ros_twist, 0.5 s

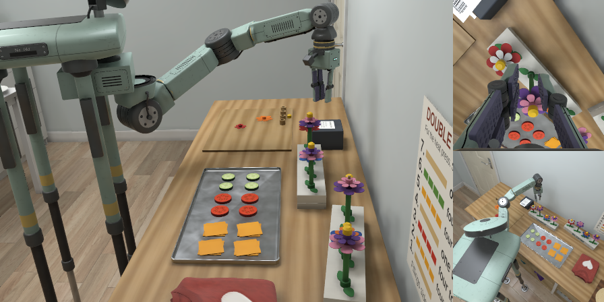R 803 -69 1042, 0 0 -100, 51 -86 0, 24. Base. Camera 315 -1396 1479, 12 91 -40, 99 -16 -7

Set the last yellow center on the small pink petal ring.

twist: {linear: {x: 0.000, y: 0.000, z: 0.000}, angular: {x: 0.00, y: 0.00, z: 0.00}}
gripper: {position: 0.024}
cmd_vel: {linear: {x: 0.004, y: 0.017}, angular: {z: 0.063}}
